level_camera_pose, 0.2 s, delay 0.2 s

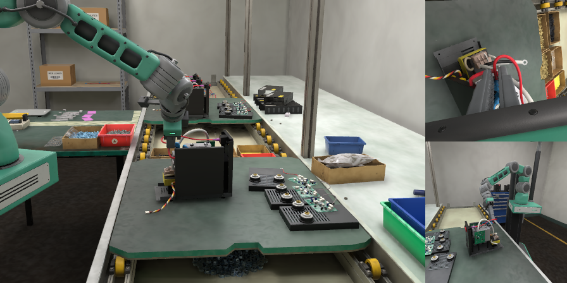R -122 352 1304, -10 74 67, -8 -67 73, 10. Camera 646, 0 26 97, 100 -1 0
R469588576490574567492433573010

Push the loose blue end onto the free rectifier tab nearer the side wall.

R469589576489574567492433573000
